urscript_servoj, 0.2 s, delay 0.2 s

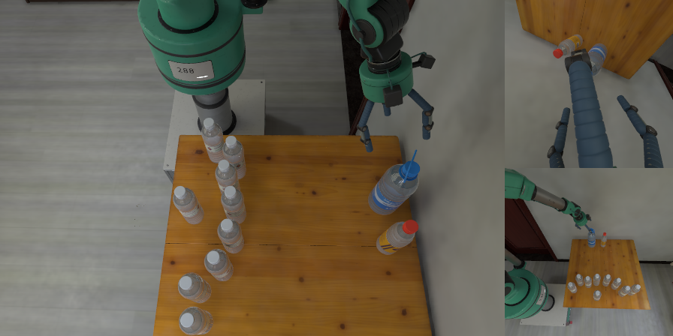R joints -49 8 24 103 3 18 73, 520 564 387, 28 34 -90, -39 -81 -43, 128. Torso joints 154. Camera 959 269 1124, -42 -5 -91, -3 100 -4
servoj([-0.8494, 0.1423, 0.4216, 1.7948, 0.0521, 0.3228, 1.2804])
rq_move(1)
set_torso([0.154])

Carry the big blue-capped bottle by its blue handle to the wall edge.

halt
